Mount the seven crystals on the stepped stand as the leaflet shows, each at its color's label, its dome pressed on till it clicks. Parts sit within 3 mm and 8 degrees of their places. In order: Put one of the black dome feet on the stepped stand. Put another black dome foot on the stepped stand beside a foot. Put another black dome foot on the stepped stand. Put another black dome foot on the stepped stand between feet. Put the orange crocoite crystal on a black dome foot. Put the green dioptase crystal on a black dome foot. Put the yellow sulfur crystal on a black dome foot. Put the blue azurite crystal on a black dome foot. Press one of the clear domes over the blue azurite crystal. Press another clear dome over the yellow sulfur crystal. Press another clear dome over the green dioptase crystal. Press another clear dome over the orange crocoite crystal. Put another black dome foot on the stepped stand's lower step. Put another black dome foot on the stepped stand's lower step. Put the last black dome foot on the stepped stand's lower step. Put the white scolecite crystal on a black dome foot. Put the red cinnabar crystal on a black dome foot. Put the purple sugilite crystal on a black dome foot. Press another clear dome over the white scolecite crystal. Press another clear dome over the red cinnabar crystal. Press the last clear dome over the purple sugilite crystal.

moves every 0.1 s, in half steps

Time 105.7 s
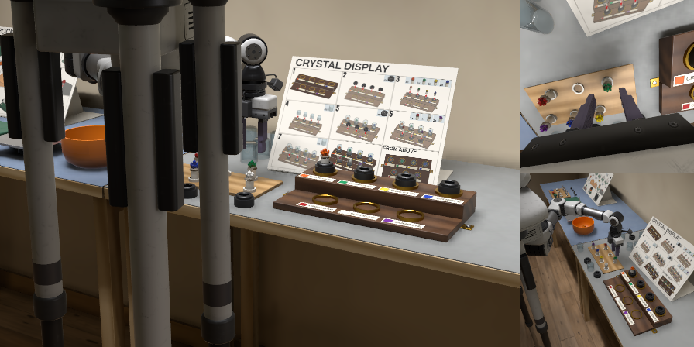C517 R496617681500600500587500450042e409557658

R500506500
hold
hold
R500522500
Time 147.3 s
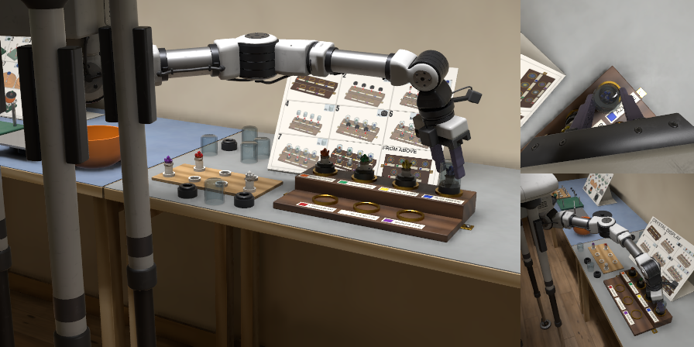C517 R600615630530594518550500414043e500557656

hold
hold
hold
R500490500
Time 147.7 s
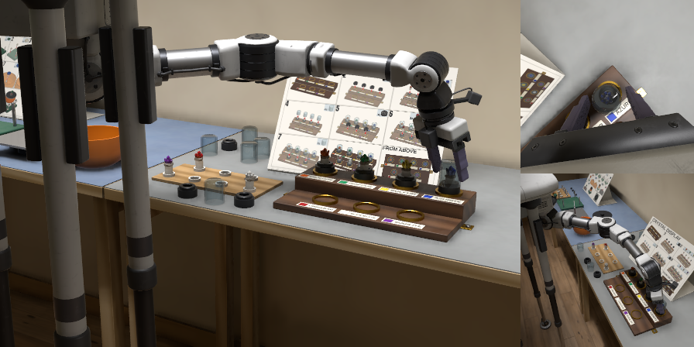C517 R600616630529594517550500414064e500558656

R500472500
R499446502
R495422504498498499500
R488404509497496500500
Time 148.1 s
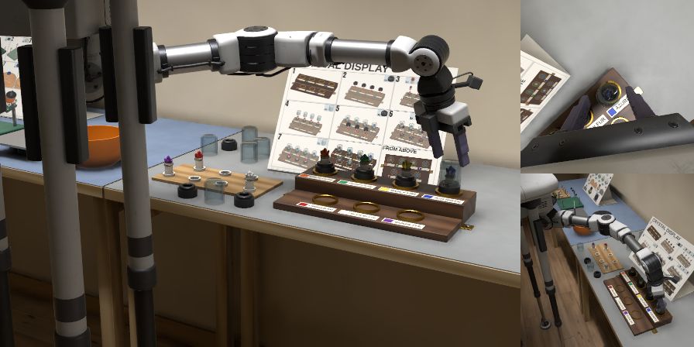C517 R600608630529594517550500414064e500552656

R481396516496494502500e492454511
R471396526495492504500e486456522
R458402536495492504500
R447414548498492503500
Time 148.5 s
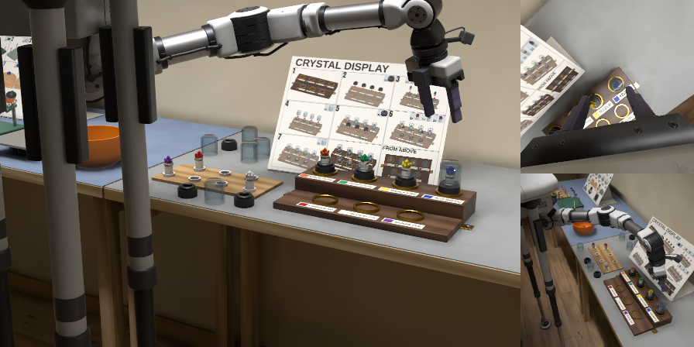C517 R594584635527595515555498417064e496543662

R437426558498492503500
R428442563496492505500
R422458571495494504500
R416472575495494504500
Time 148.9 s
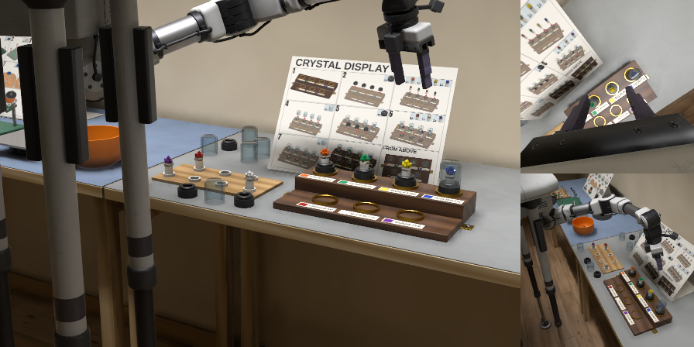C517 R579571648524596514560497420064e486535678

R414484578496492505500
R414492578496492505500
R416498579496492505500
R417500580496492505500
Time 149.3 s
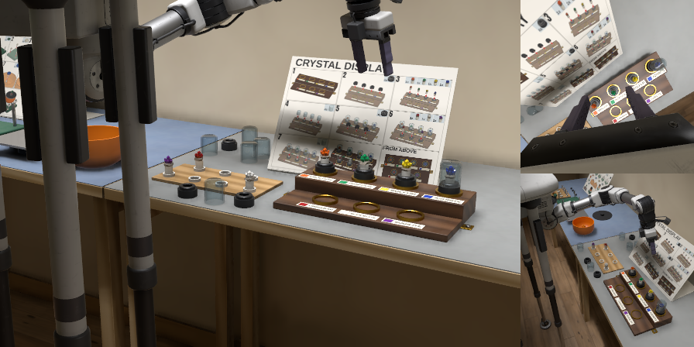C517 R562568665522597513564496423064e471534695

R419500582496492505500e422512564
R421500586496492505500
R422502587496492505500
R426500589495492504500
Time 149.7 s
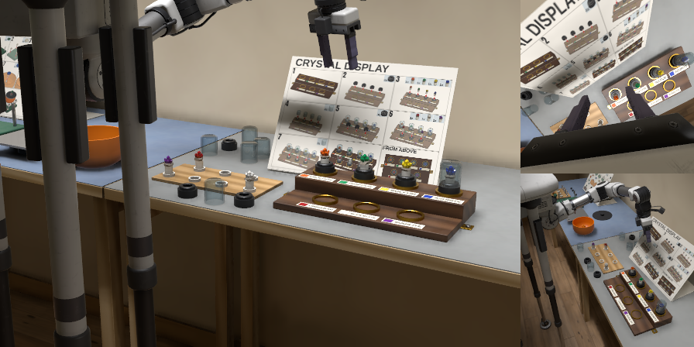C517 R545568682518598511568496427064e454536708

R427498590496494505500
R430498593496494505500
R433498592496492505500
R436498595496492505500
